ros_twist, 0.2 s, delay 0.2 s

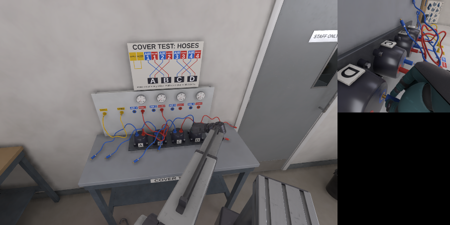R 182 -754 953, 42 -74 -53, 83 54 -10, 0, tips 16 45 121, 15 66 122, 7 33 70, -7 28 64, -17 29 65. Base. Head -64 35. Camera -10 91 1696, 35 -74 -58, -90 -43 0

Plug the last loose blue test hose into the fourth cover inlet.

twist: {linear: {x: -0.002, y: 0.002, z: -0.008}, angular: {x: 0.00, y: 0.00, z: 0.00}}
gripper: {position: 0.000}
thumb: {thumb_x: 0.000, thumb_y: 0.000, thumb_z: 0.000}
index: {index_x: 0.000, index_y: 0.000, index_z: 0.000}
middle: {middle_x: 0.000, middle_y: 0.000, middle_z: 0.000}
ring: {ring_x: 0.000, ring_y: 0.000, ring_z: 0.000}
little: {little_x: 0.000, little_y: 0.000, little_z: 0.000}
cmd_vel: {linear: {x: 0.000, y: 0.000}, angular: {z: 0.00}}
head: {pan: 0.00, tilt: 0.00}
